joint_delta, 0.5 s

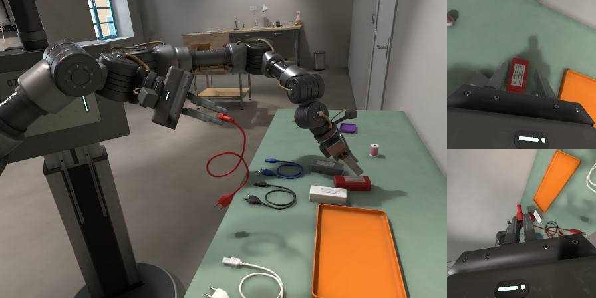R joints 80 -16 -58 84 -57 -39 -18, 510 304 1161, 40 80 -44, 15 -53 -83, 11. L joints 90 82 -108 88 -49 -33 -37, 481 747 897, 38 52 -77, 81 -59 0, 56. Torso joints 725. Camera 1034 64 1355, -82 38 -42, 45 89 -8

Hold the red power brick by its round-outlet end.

R508498507498491502507489 L452464475425583535478500 T493
